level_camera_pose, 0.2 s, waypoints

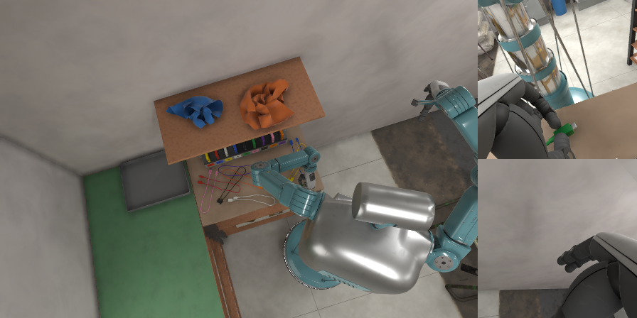R 545 999 528, 0 100 0, 39 0 92, 96, tips 15 -12 123, 21 106 124, 4 106 125. L 185 1641 409, -36 93 -4, -46 -14 88, 2, tips 18 -34 107, 19 -57 107, 6 -45 63. Base. Camera 1653, -9 94 33, 100 9 0
R636750382500600500539500592096t500500500i500500500m500500500 L546910352464593496454486588002t500500500i500500500m500500500 B500500500

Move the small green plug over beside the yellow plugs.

L543913352463593498461487591001t500496498i501503498m500501500
